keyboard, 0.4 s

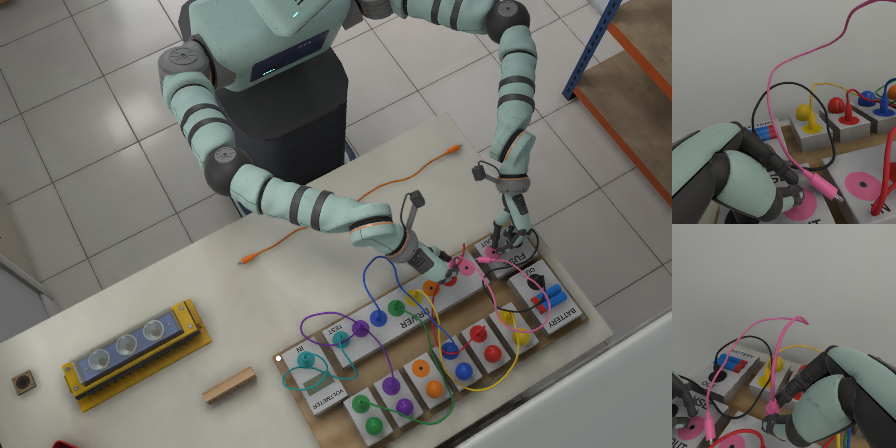R 198 1193 424, 54 78 31, 50 0 -87, 2, tips 11 28 104, 13 48 106, 5 37 55. L 306 1276 489, -41 79 -46, -64 11 76, 0, tips 13 -33 103, 15 -47 105, 5 -37 53. Base. Camera 2180, -1 92 39, 100 1 0

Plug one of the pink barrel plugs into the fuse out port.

R> x2 L> d8 r8 w10 z10 thumb -1 5 0 index -1 -4 0 middle 0 0 7
